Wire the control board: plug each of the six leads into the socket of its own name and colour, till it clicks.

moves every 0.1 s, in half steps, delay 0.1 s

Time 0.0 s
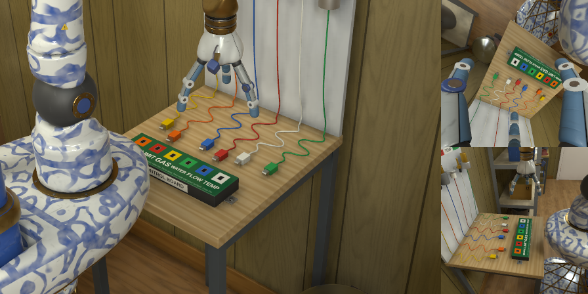C534 R500683563500600500422500562142t500418647i571541647m429541647e439578531

hold
R498502504498504501500t500506500i495497500m505497500
R494508512497508500500t500512500i490494500m510494500
R488516528493516497500t500511500i490494500m510494500
R482524540489524498500t500509499i491495499m509495499
R479528550487530499500t500506500i491495500m509495500
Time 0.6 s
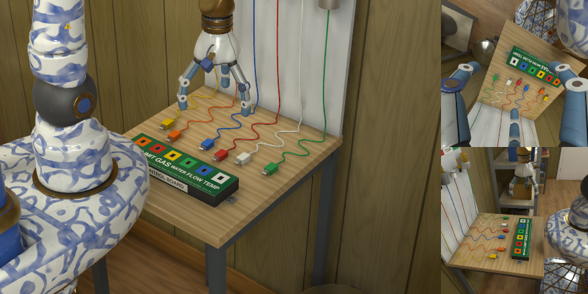C534 R498687568501600495430504571121t500431647i559534647m441534647e441578535

R475530555486534498500t500505500i490495500m510495500
R474532556486536498500t500506500i490494500m510494500
R474534556486536498500t500507500i490494500m510494500
R475534558486534498500t500508500i490494500m510494500
R475532558486534498500t500508500i490494500m510494500
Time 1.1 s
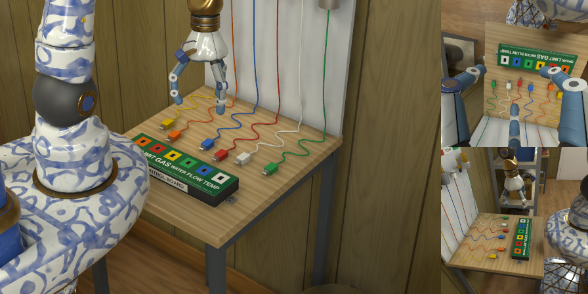C534 R492694581499598482453516587095t500440647i546527647m454527647e446581547

R475532558486536498500t500508500i490494500m510494500
R474532556489536498500t500508500i490494500m510494500
R477534556489536498500t500508500i489494500m511494500
R477534556486536498500t500511500i489494500m511494500
R475534558486536498500t500512500i489494500m511494500
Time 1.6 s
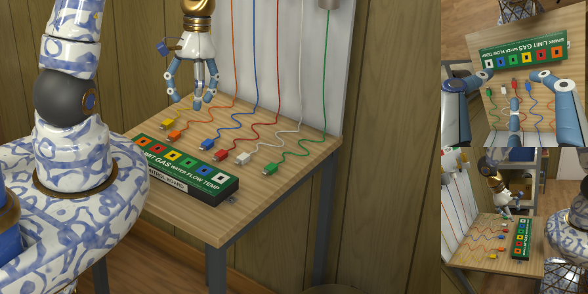C534 R484704598492595469488530595059t500455647i529517647m471517647e452591570

R475532558486534498500t500512500i491494500m509495500
R475532558486534498500t500512500i495497500m505497500
R478534558486536498500t500513500i497498500m503498500
R477534556487536499500t500501499i497498499m503498499
R478536555487536499500t500511495i484491492m516490492
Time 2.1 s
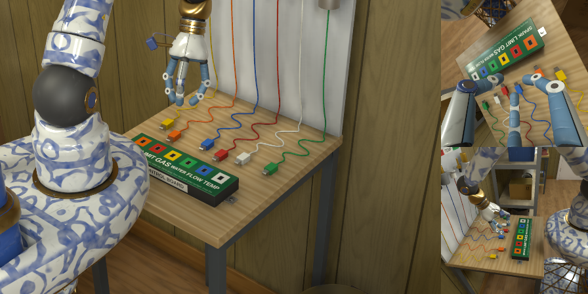C534 R478712612484590460516542589035t500472647i521512647m479512647e453601584

R484544549488534497500t500504500i499500500m501500500
R490552541488534497500t500502501
R498556528489530498500t500500502
R505554516492526499500
R503540508494518499500
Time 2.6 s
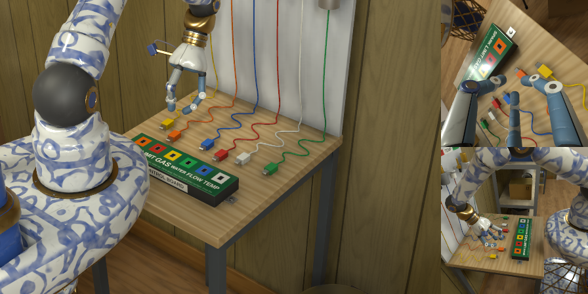C534 R475726623472585456544552573029t500476646i519511647m481511647e457622598

R502526503497510500500m499500500
R501512502500504500500
hold
R500500500
hold
hold
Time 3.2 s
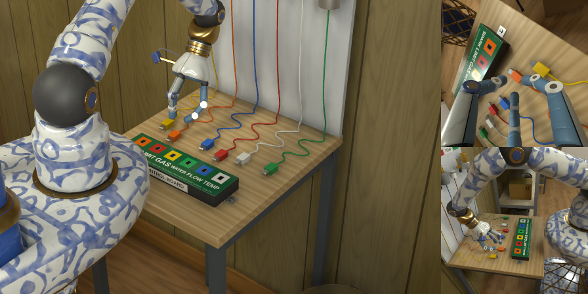C534 R475730624470585456548553570029t500477646i519511647m480511647e458625600

hold
R498506494
R496514491
R493522487
R492530486500498500500
R493530487
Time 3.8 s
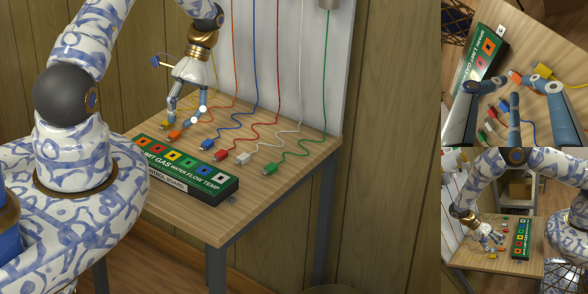C534 R474734621470585456547553570029t500477646i519511647m480511647e458626600

R495524494e495510506
R498516497e495508506
R500508500
R502504499i501501500
Ri502502500
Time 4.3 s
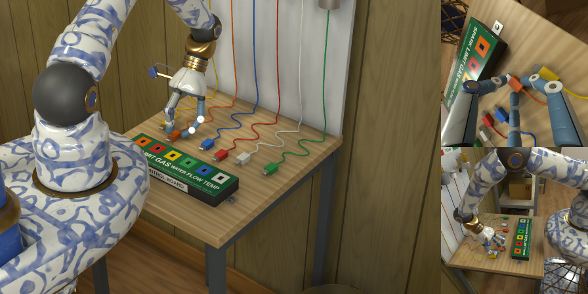C534 R474738620471585456547553571028t500477646i518510646m480511647e458628601

hold
Ri502502501
R500500500i502502501
Ri501501500
hold
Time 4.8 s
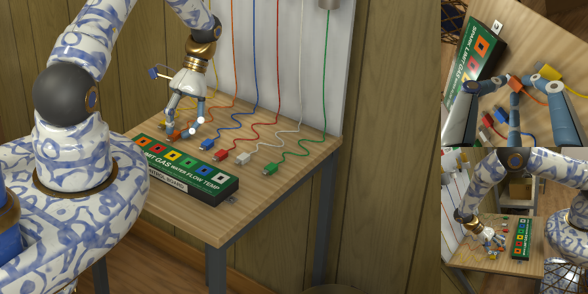C534 R474739620471585456547553571030t500477646i520512647m480511647e458628602

Rt500511500i491495499m510494498
Ri485491492m515491492
Rt500509500i485491492m515491492
Ri484492491m516493491
Rt500503500i483496491m518497491
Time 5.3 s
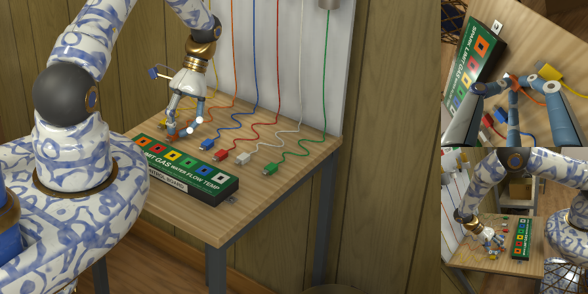C534 R474739620471585456547553571015t500487647i516506644m485504644e458628602

Rt500505499i482497491m518498491
Rt500506499
Rt500507498
Rt500506497
hold
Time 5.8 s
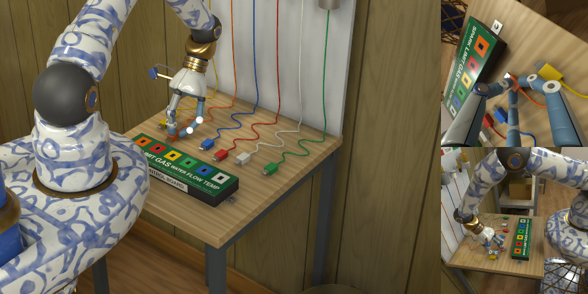C534 R474739620471585456547553571013t500489647i516507644m485505644e458628602

hold
R500492500506496501500
R500480497511492502500
R499466496517488503500
R498458494522482504500
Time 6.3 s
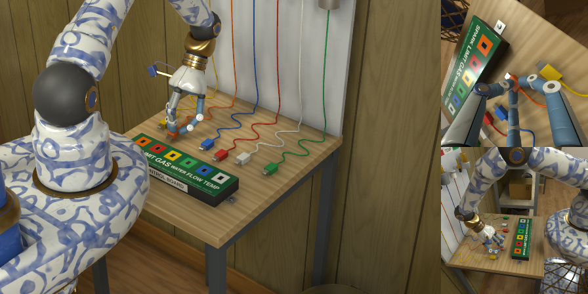C534 R474736620472587460543549575012t500491646i516507644m485506644e458625600

R497456492526480506500
R493458487527478507500
R490466483530476508500
R487472482529476506500
R486476481527478507500
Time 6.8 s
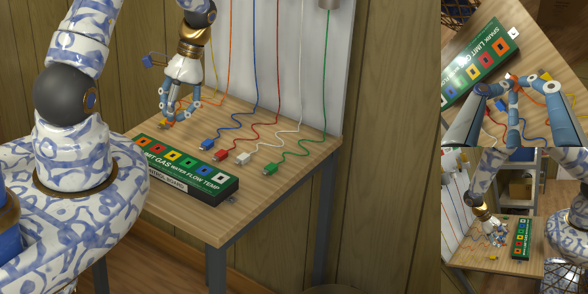C534 R472726617473594478524529593012t500491646i516507644m485506644e458608588

R486478481527478507500
R486478478529478506500
R488478479529478506500
R488480479529478506500
R488484479529476506500
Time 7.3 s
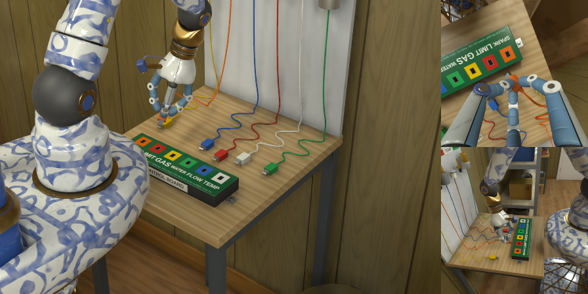C534 R468720612470595499500501600012t500491646i516507644m485506644e461595571

R487490482530476508500
R488494484529478509500
R489498481527478507500
R489500481529478506500
R487502482530476508500
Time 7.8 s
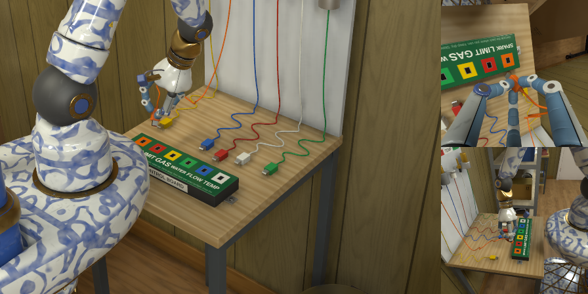C534 R464719608463592516482476595012t500491646i516507644m485506644e466592562

R488502484530476508500e536508464
R488502484529476506500
R488500484529476506500
R488502484530478508500
R488504484530478508500
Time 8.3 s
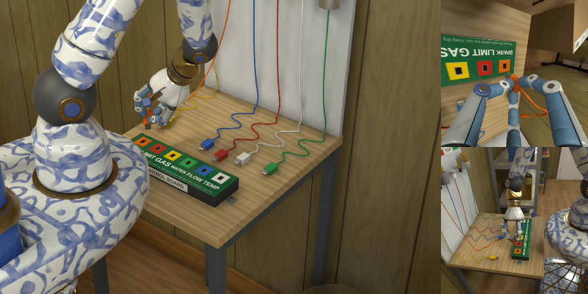C534 R461719604453583531465450579012t500491646i516507644m485506644e476594552

R491508487529476506500
R494514492529476506500
R498522497529478506500
R500524497526480506500
R502520499520486503500
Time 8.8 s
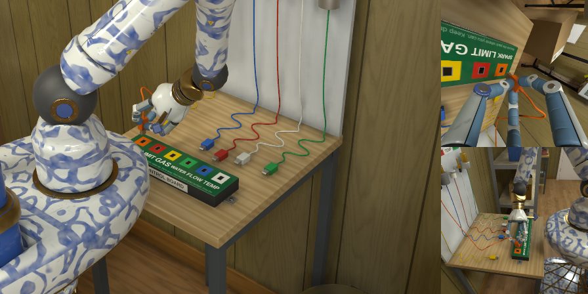C534 R458722602441569541454429554012t500491646i516507644m485506644e492604542

R502514499512490503500
R500508500
hold
R500500500
hold
R500500500502500499500
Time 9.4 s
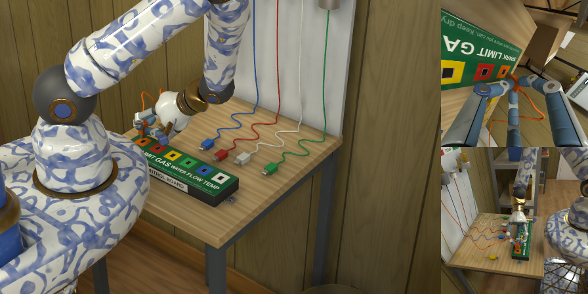C534 R459725602437565542452425545012t500491646i516507644m485505644e498611540

hold
hold
R498502501499500498500
R497506502496502498500
R497510502495502496500
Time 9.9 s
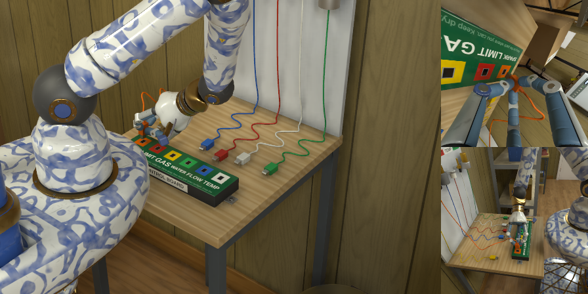C534 R459725602437566542452425545012t500491646i516507644m485505644e499611540

R497510502496502495500
R498508501
R501508502
R504506505
R504504505
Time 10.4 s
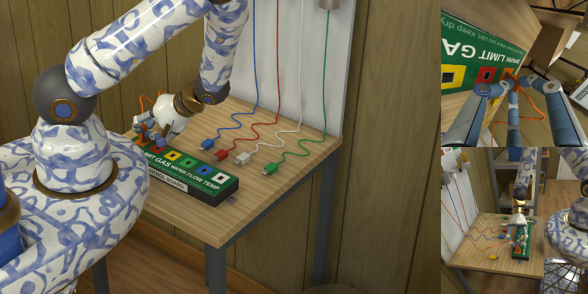C534 R458728603439568541451427547012t500491646i516507644m485505644e499612542

R500502500505500496500
R498504497509500491500
R496508495504500485500
R495512496496500481500
R496510498495500486500t500493503
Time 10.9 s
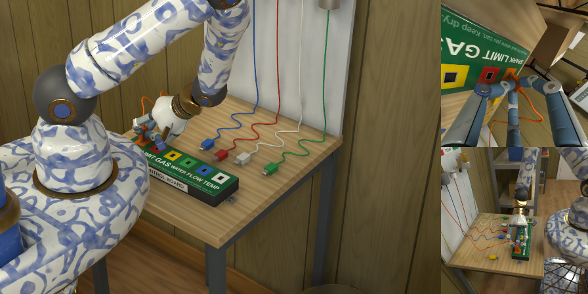C534 R458729602443570544446429545011t500493645i515508644m485505644e500613539

Rt500488504
Rt500486504m519495490
Rt500498500
Rt500503499i487496494m514496493
R498504501498500497500t500504499i495498498m505499498
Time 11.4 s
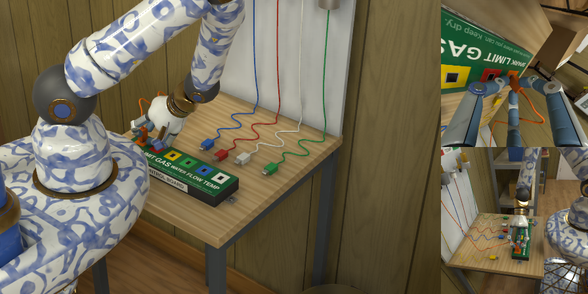C534 R458730602447574542442433546018t500483648i515508644m485506644e499611539

R498504501494500492500t500500501i501500500m500501500
R498502501489500485500t500498500i501500500m499501500
R497500502486502481500t500497500i501501500m499501500
R497496502482506478500t500496500i501501500m499501500
R496492501479510481500t500496500i503502500m498502500
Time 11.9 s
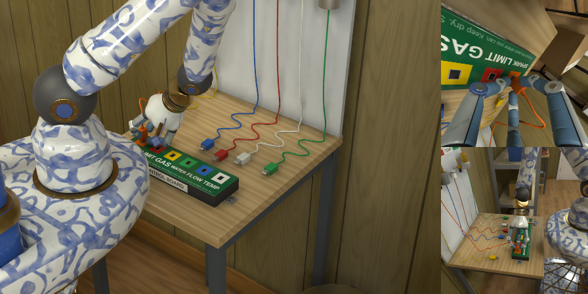C534 R458730602457583536436444552021t500483648i517509645m482507645e490604547

R494488502479516485500
R494484502481522487500i501501500
R494482499482526488500t500498499
R493480500483528490500t500497499i500500501m500501501
R494482502483526490500t500498499i499500501m501501501
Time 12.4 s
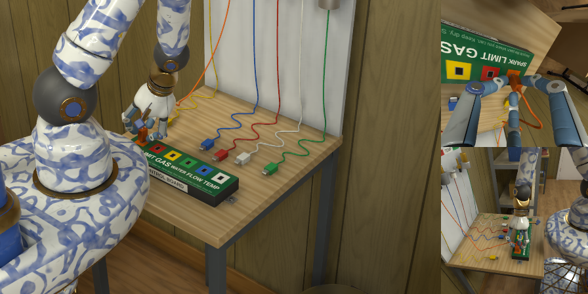C534 R457727602474593527442463572027t500479647i519511645m481509645e470592556

R494484502484524492500i499500502
R494488502488518494500t500501500i500500501m500501501
R498492501492512496500
R500496500496506498500
R500498500499502498500
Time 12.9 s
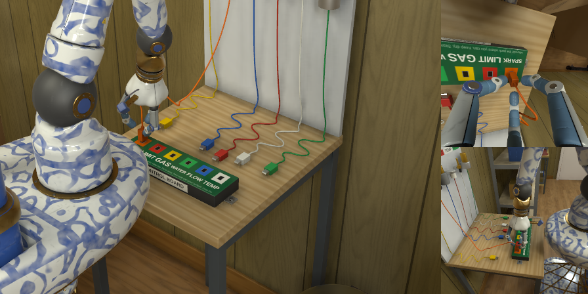C534 R456723603484597520454474585028t500478647i519511646m481511646e456588560

hold
hold
R498500501497504500500t500503500i498499500m502499500
R498500501493510497500t500505500i496498500m504498500
R497500502489516495500t500505500m504498500
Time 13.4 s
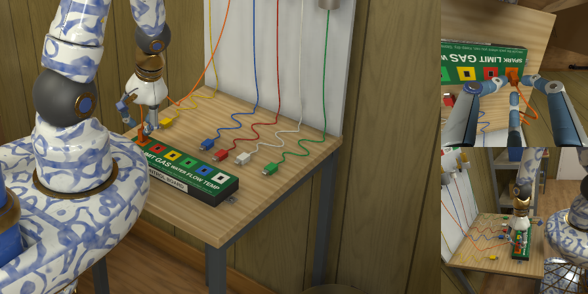C534 R456723603485597519456476586026t500480647i518510646m481510647e454587562

R495500504487522492500t500505500i496498500m504498500
R496500505483528490500t500505500i496498500m504498500
R496500505482530488500t500505500i496498500m504498500
R495502504483528490500t500505500i496498500m505498500
R496502505484524492500i496497500m505498500
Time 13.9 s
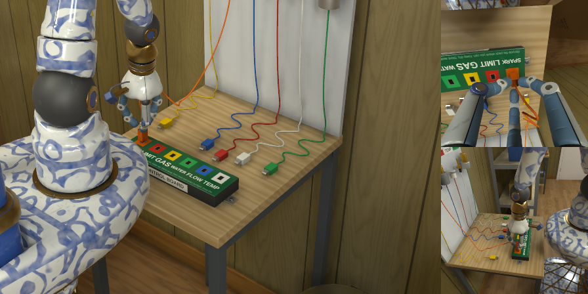C534 R455723603494599509473490596013t500487647i513508647m487508647e441588567

R498506504488518494500t500502499i498499499m502499499
R498510504494512495500t500507496i492495495m508495495
R499514498496506498500t500502499i498499499m502498499
R499516498t500506498i493496496m508495496
R500520500t500510495i486492492m514491492
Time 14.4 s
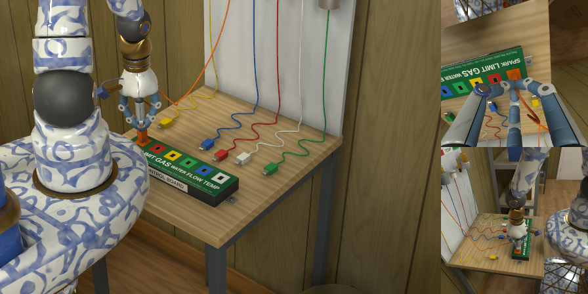C534 R455725603500600500487500599002t500493645i508505645m492505645e433590573

R498524501500500500500t500513493i482490488m518489488
R498520501
R497520502t500513493
hold
hold
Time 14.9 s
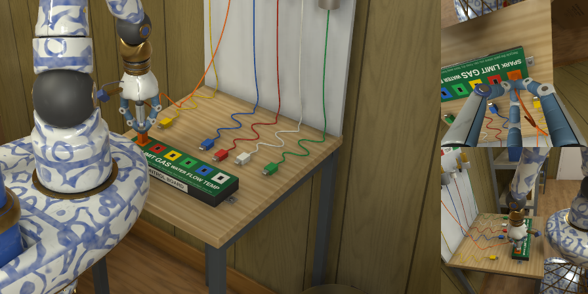C534 R455726603501600500488500599000t500494644i507504644m492505645e434591574

hold
hold
hold
R497520502
hold
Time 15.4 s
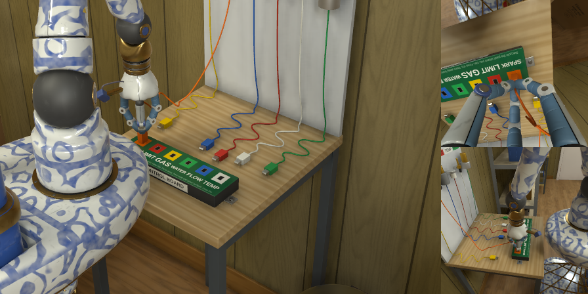C534 R455726603501600500488500599000t500494644i507504644m492505645e434591574

hold
R497516502t500512493
R497508502t500506496i490494493m511493493
R498494501498502501500t500493500i502501499m498500499
R502478499497506502500t500485502i511507502m489506502
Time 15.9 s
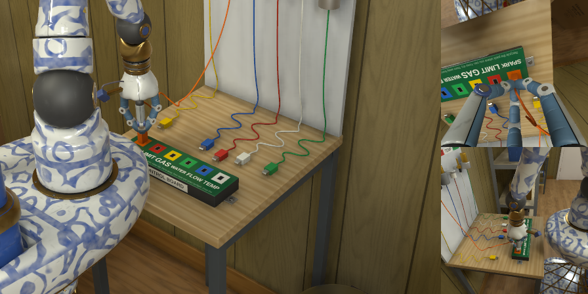C534 R455726604501600500488500599001t500492645i507504644m492505645e433591574

R506460495492512503500t500484502i513509502m488508502e482486481
R517450490486520505500t500490502m489507502
R537458486482526506500i505503501m495503501
R559470479479528505500m499501500
R581484471479528505500
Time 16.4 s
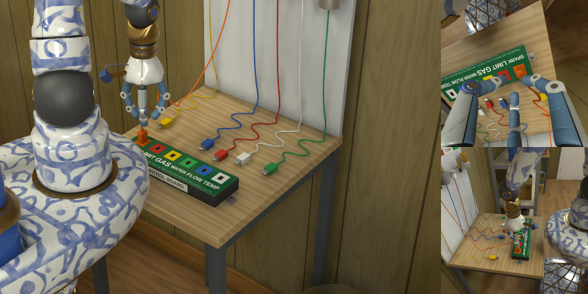C534 R459717601496600491502509600030t500477647i520512646m480512647e431589570

R597496467480528507500
R603504468482528506500
R598506476481528504500e550548555
R587512494479528505500
R577518511479530505500
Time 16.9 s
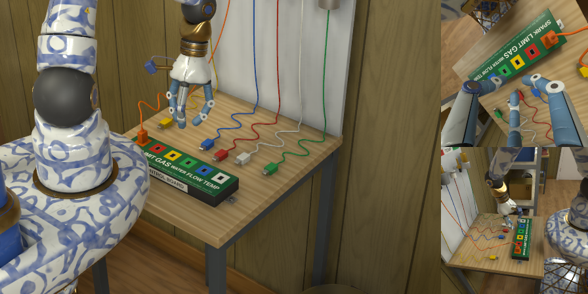C534 R486715593485595473529530591031t500477647i520512646m480512646e446600585

R568526525479530505500
R561532533481530504500
R549542534482528506500
R536552529485524506500
R521556519488518504500
